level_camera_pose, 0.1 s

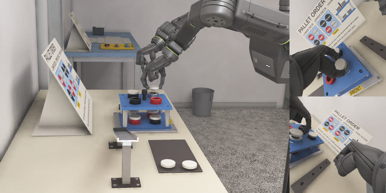R 6 325 1591, -13 96 -25, -89 -22 -40, 0, tips 17 37 67, 15 41 104, 5 37 62, -8 34 55, -19 33 51. L 43 347 1419, 0 100 0, 99 0 11, 34, tips 13 -15 105, 20 -62 105, 5 -62 105, -8 -35 48, -18 -34 44. Camera 476, 1 26 96, 100 -3 0
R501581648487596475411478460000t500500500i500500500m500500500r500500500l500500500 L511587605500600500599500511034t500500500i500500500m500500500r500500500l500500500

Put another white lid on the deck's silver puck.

Ri499500500 L510588605500600500599500511019t501486497i499507499m500507498
